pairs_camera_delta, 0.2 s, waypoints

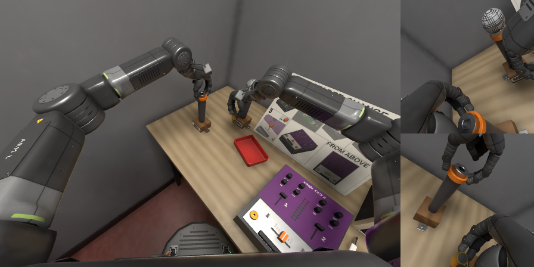R 147 -87 611, 0 64 77, -46 -68 57, 14, tips 15 30 124, 24 60 125, 6 56 125, -10 43 56, -22 42 51. L 8 -166 622, 0 65 76, -62 60 -50, 40, tips 14 -18 125, 24 -73 125, 7 -73 125, -10 -43 55, -22 -42 51. Base. Head -2 49. Camera 564, 0 -64 -76

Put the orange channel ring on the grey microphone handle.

R: position x=+2 y=-6 z=+0 rotation rx=-0.3 ry=+0.1 rz=+0.3 grip=-14 thumb thumb_x=+3 thumb_y=+13 thumb_z=-3 index index_x=-2 index_y=-11 index_z=-4 middle middle_x=+0 middle_y=-2 middle_z=-1 ring ring_x=+0 ring_y=+0 ring_z=+0 little little_x=+0 little_y=+0 little_z=+0 | L: rotation rx=+0.5 ry=-0.5 rz=+0.5 grip=+3 thumb thumb_x=+0 thumb_y=+2 thumb_z=+0 index index_x=+0 index_y=-2 index_z=+0 middle middle_x=+0 middle_y=-2 middle_z=+0 ring ring_x=+0 ring_y=+0 ring_z=+0 little little_x=+0 little_y=+0 little_z=+0 | base forward=+0 left=+0 turn_left=+0.0 | head pan=-0.2 tilt=-0.1
